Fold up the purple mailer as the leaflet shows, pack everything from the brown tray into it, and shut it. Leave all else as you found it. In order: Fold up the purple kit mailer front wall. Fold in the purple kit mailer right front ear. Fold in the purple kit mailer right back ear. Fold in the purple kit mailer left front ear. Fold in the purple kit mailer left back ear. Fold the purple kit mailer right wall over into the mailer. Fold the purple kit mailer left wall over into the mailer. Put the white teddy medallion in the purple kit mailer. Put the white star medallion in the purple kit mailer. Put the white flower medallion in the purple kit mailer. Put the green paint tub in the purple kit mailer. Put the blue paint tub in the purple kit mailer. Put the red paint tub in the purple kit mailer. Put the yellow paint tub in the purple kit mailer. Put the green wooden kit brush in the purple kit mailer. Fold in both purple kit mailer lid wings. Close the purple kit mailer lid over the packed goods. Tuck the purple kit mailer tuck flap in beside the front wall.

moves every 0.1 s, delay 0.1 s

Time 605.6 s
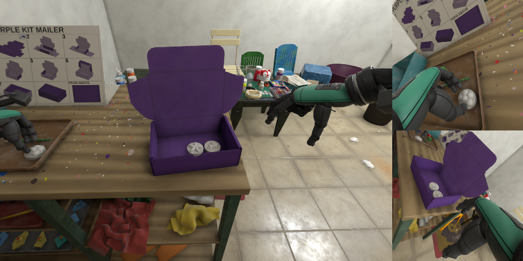C540 R557570334489599508424486564088t515495624i524598626m506598625r490540566l478539560e615567252 L383589342500600501539501408038t515480624i524427626m506427625r490460566l478461559e376551236 E498526

L500493499501523500500t500510500m500489500
L500493499501522500500
L500495500501515500500
hold
hold
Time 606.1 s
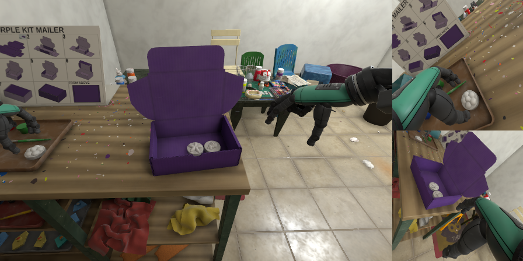C540 R557570334489599508424486564088t515495624i524598626m506598625r490540566l478539560e615567252 L383586342499600502507502400064t515493624i524414626m506414625r490460566l478461559e375549233 E498526

hold
hold
L500507500t500497500i500502500m500502500
L501514501t500495500i500501500
L501518501t500489500i500503500m500505499r500500498l501500498
L501517501t500498500i500500499m500501500r500501500l501500500
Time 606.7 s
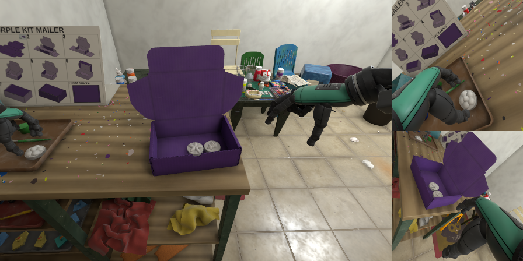C540 R557570334489599508424486564088t515495624i524598626m506598625r490540566l478539560e615567252 L383590342500600502507502400059t515489624i523415626m506415625r490460566l478461559e375549233 E498526

L500515500t500503500i500501500r500500501
L500514499r500500501l500500501
L500509500
L500503500
hold
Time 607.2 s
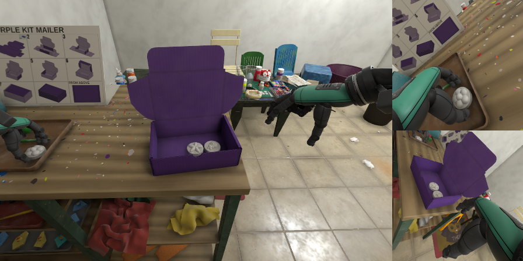C540 R557570334489599508424486564088t515495624i524598626m506598625r490540566l478539560e615567252 L383597343500600502507502400059t515490624i523417626m506416625r490460566l479461559e375551233 E498526

hold
L500500500
L500502500
L500504500
L500505500
L500500500
hold
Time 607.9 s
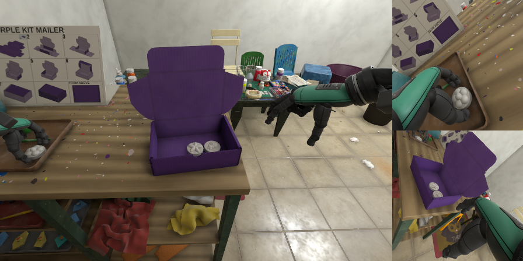C540 R557570334489599509424486564088t515495624i524598626m506598625r490540566l478539560e615567252 L383597343500600502507502400059t515490624i523417626m506416625r490460566l479461560e375551233 E498526

Lt499500500
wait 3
Lt500498500m500501500
Lt500494500i500505500m500505500
hold
Lt500495500m500505500
